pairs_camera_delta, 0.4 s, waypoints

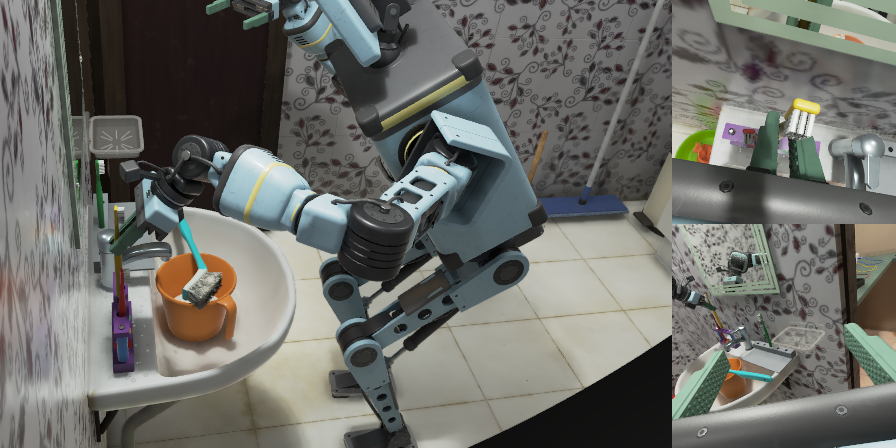R -256 -496 1800, -60 47 -65, -80 -42 43, 110. L -359 33 1240, -71 65 27, -25 -59 77, 11. Base. Camera 1027, 12 -80 -59

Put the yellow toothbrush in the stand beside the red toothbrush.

L: position x=-5 y=+32 z=+23 grip=-11 | base forward=+0 left=+0 turn_left=+0.0
